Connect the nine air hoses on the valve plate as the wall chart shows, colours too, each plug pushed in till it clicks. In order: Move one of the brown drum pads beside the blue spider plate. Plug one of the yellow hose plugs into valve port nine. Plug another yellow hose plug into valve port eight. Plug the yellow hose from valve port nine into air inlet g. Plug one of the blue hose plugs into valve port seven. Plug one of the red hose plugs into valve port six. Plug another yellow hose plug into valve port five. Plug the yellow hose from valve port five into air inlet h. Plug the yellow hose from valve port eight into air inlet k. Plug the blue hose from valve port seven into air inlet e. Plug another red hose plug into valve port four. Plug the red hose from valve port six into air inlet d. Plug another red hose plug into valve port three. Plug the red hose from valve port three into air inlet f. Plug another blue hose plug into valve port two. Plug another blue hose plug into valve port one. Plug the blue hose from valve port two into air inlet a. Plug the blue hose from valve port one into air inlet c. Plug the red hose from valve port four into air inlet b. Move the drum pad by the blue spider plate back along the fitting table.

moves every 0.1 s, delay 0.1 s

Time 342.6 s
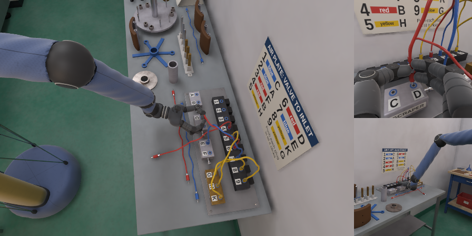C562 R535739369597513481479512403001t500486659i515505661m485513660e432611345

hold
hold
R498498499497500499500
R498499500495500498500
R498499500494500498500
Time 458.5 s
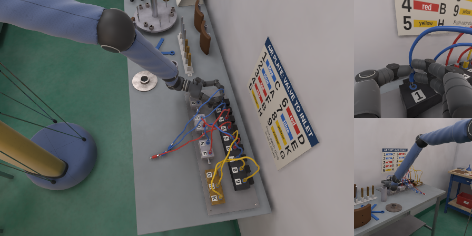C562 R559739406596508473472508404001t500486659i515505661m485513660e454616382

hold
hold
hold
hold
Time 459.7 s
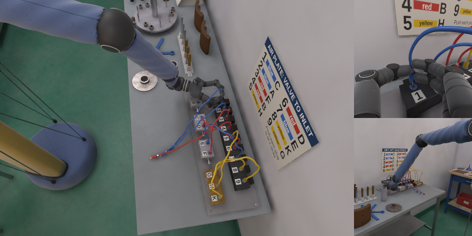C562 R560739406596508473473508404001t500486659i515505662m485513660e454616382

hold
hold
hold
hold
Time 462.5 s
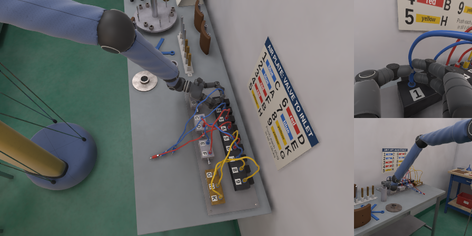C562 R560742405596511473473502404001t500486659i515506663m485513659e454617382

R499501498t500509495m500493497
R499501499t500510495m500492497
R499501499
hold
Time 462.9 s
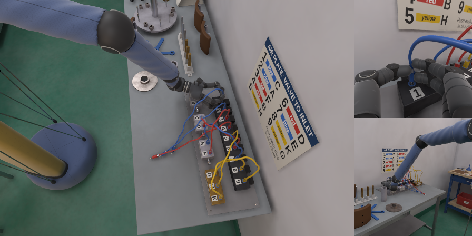C562 R560742405596511473473502404001t500486659i515506663m485513659e454618382

R499501499
hold
hold
hold
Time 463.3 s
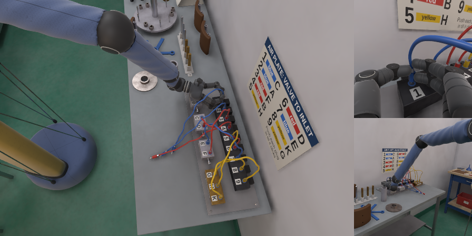C562 R560742405596512473473502404001t500486659i515506663m485513659e454618382

hold
hold
hold
hold
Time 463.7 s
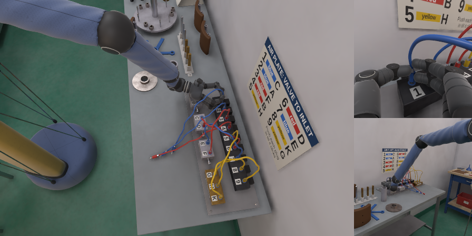C562 R560743405596512473473502404001t500486659i515506663m485513659e454618382

R499500499t500514491i500486490m500488494
R498502499500500500500t500518488i500483488m500485492
R497505499500500501500
R497508499500500502500t500518488i500483488
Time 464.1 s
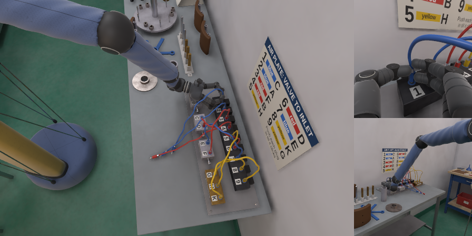C562 R560743405596512473473502404001t500486659i515505662m485513659e454618382

R497510499500500503500
R496511499
hold
hold
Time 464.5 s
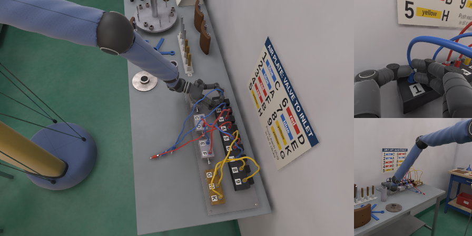C562 R560745405595514473473501404000t500486659i515505662m485512659e454619382

hold
R497502499500500499500
R499498499500500497500
R499497499
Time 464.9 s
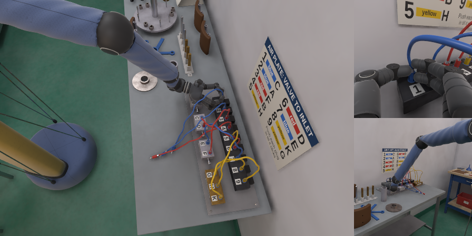C562 R560745405595513473473502404000t500486659i515505662m485512659e454619382

Ri500484488
R498498499500500499500t500512492i500491492m500490495
R498500499t500501497i500505496m500500499
Rt500493500i500514498m500507501
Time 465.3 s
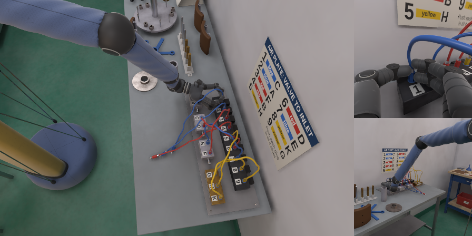C562 R560745405596512473473502404001t500486659i515506662m485512659e454620382

Rt500492500i500515498m500509501
Rt500492502i500513500m500509502
R498498499t500496501i500505501m500504501
R493497501t500499500i500501500
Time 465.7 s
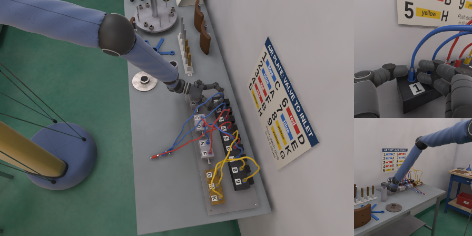C562 R560745405596511473473502404021t500478659i515522660m485521660e454620382

R486497502m500499500
R478495504501500502500t500501500i500499500
R471492506501500506500t500501500
R466486508502500510500
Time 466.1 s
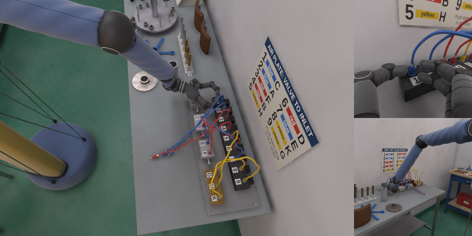C562 R553744407595514474473502404021t500477659i515521660m485521660e454618382

R466482508503501512500
R477486505503501509500
hold
hold
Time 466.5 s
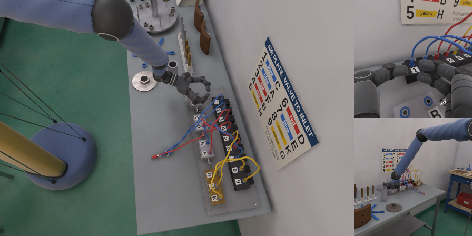C562 R542740410593528475474502404020t500478659i515521660m485520660e456604381

hold
hold
hold
hold
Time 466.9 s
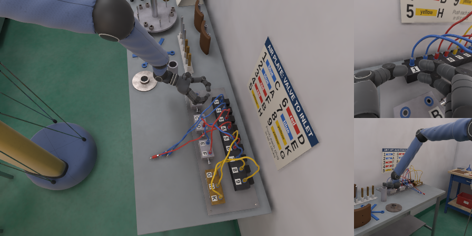C562 R542740410593528475473502404020t500478659i515521660m485520660e456605381

R499498500
R500498501 B498501500
R500498502 B496501501
R499498501 B496501501
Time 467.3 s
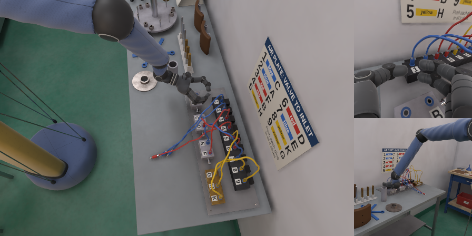C562 R542740410593528474473502404020t500478659i515521660m485520660e455605381

R500498502500501500500 B495501501
R501498503 B493501501
R502498504 B492502501
R503498504 B492502501
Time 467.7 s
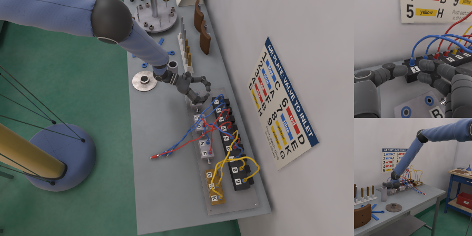C562 R542740410592528474472502404020t500478659i515521660m485520660e454606380

R502497505 B491502501
R503497505 B490503502
R503498505 B490503502
R503498506 B489503502
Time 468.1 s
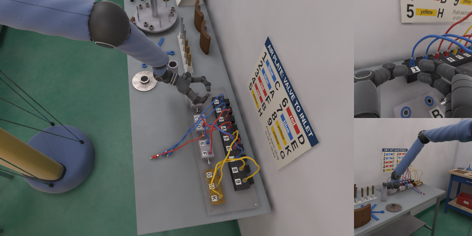C562 R542740410592528474473502404020t500478659i515521660m485520660e453607377

R504498507500501500500 B487503502
R505497507 B486503502
R505497507 B487503502
R505498508 B486504502
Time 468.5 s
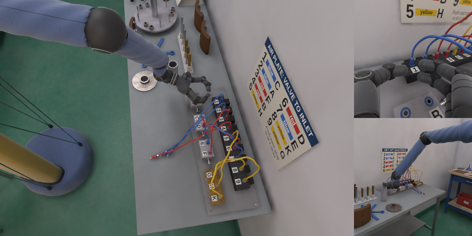C562 R543740410592528474472502404020t500478659i515521660m485520660e450609374

R505498509 B485504503
R504498508 B485504503
R505498508500501500500 B485504502
R506498508 B484504502
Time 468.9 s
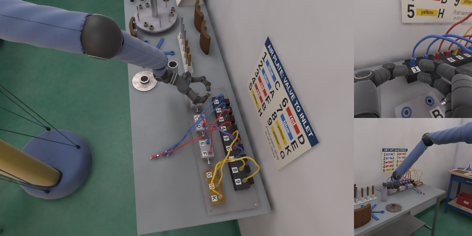C562 R542740410592528474473501404020t500478659i515521660m485520660e447612370

R506498509 B483504503
R505498509 B483504503
R505497508 B484504503
R506497509500501499500 B484504503
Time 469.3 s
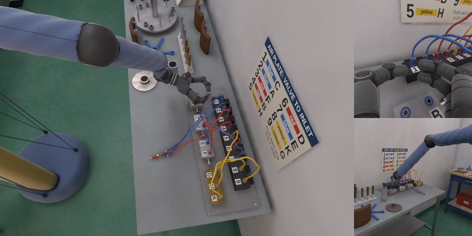C562 R542740410592528474473501404020t500478659i515521660m485520660e444615366

R506498510 B484504503
R505498509 B484504502
R505498508501500500500 B484504502
R506498507 B484504503
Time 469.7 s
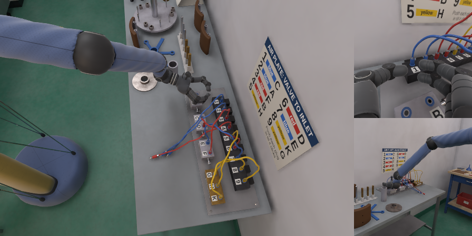C562 R542740410592528474472501404020t500478659i515521660m485520660e441619362

R505497508500500500500 B485504503
R505497508 B485504502
R505498508500501500500 B485504502
R504498507 B486503503
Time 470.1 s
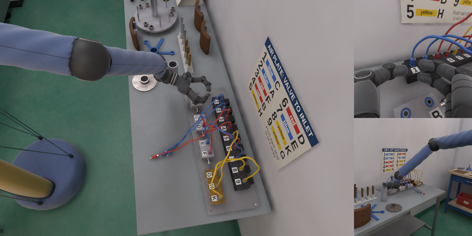C562 R543740410592528474472502404020t500478659i515521660m485520660e437621358

R504498507 B487503502
R505498506 B487503502
R503498506 B488503502
R503497506 B489503502
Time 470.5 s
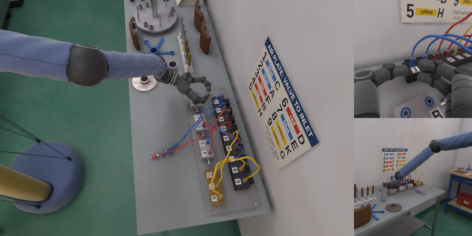C562 R543740410592528474472502404020t500478659i515521660m485520660e435624356

R503497505 B490503502
R502498505 B490502502
R502498504500501500500 B491502501
R502498503 B492502501
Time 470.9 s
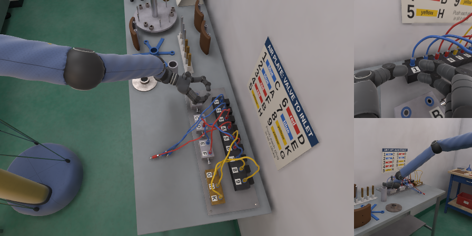C562 R542740410592528474472501404020t500478659i515521660m485520660e432627354

R502497503 B493502501
R501497503 B495502501
R500498502 B496501501
R500498501 B496501501
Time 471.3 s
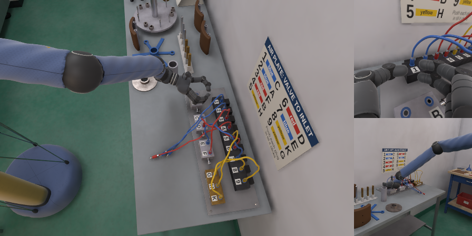C562 R542740410592528474472502404020t500478659i515521660m485520660e431628353

B497501500
R499498499
hold
hold
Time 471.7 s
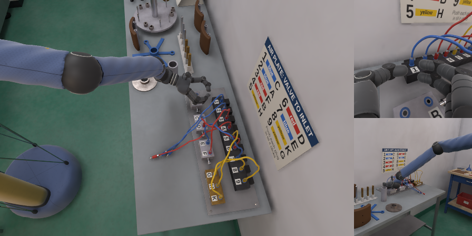C562 R542740409592528474472501404020t500478659i515521660m485520660e430628352

hold
hold
hold
R490484497500498503500
R480472495499496507500
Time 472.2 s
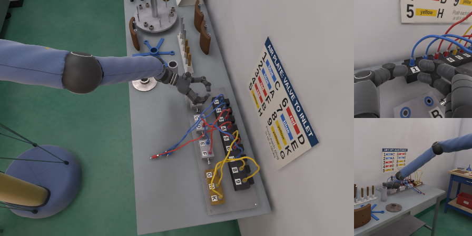C562 R542740409592528474472501404020t500478659i515521660m485520660e430628352

R475467489499495510500
R472470484498495513500
R470475477496496517500
R468482470495497520500
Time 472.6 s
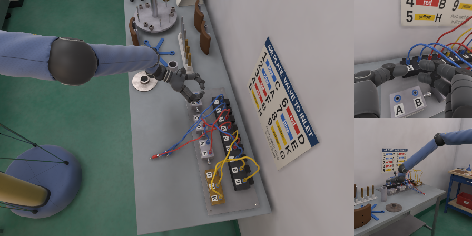C562 R531728405588543482482495402020t500478659i515521660m485520660e434599344

R468487465495498521500
R468490463494498522500
R468492463494498523500
R468494462495498522500
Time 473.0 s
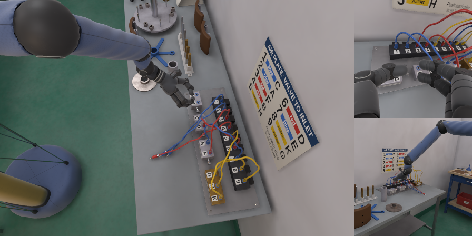C562 R518724392575563482489485402020t500478659i515521660m485520660e433579343

R467496461496498521500
R467499461497497519500e492467494
R467501461499496518500
R467503461500495516500
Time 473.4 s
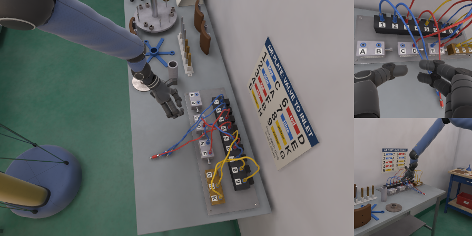C562 R504724376555581480499477403020t500478659i515521660m485520660e430559341

R467504461501495515500
R467506461503495513500
R468508461504494512500
R469509462505494511500
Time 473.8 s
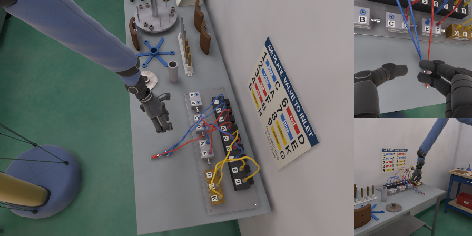C562 R487728357537592486513480403020t500478659i515521660m485520660e425545339

R469510463506494510500
R469511463506494509500e500502491
R469513463506494508500e502508491
R471515465505494508500e504513494
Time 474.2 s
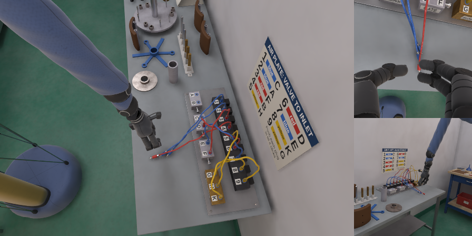C562 R475733344526596495523489403020t500478659i515521660m485520660e424543336

R475520470505494508500
R481524476504495508500
R489528485502497506500
R495527494500498503500
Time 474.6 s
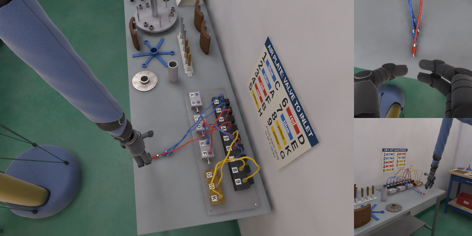C562 R464744330514599504532499405020t500478659i515521660m485520660e427552335

R498517499500499501500
hold
hold
hold
